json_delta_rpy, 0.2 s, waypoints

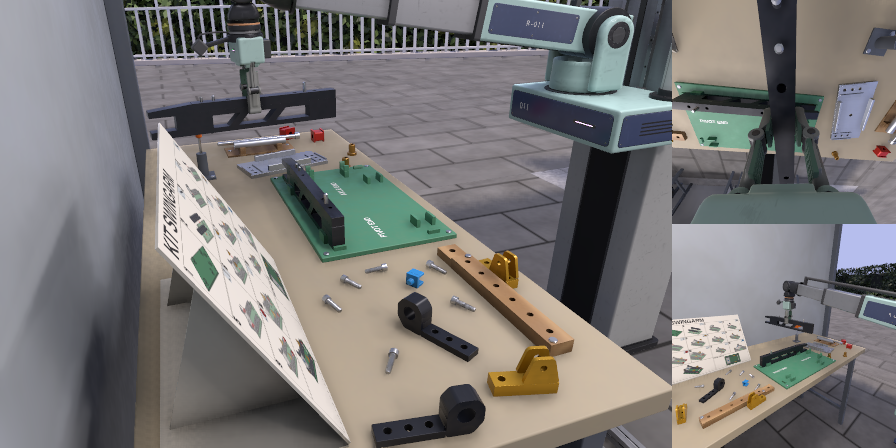R 844 -66 1023, 0 0 -100, 14 -99 0, 24. Base. Camera 1010 989 1237, -28 -86 -43, -95 32 -3

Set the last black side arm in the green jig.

{"arm": {"position": {"x": -26.7, "y": 9.5, "z": -1.5}, "rotation": {"roll": 0.1, "pitch": -0.2, "yaw": -11.0}, "grip": 0.00}, "base": {"forward": 0.0, "left": -0.1, "turn_left": 0.0}}
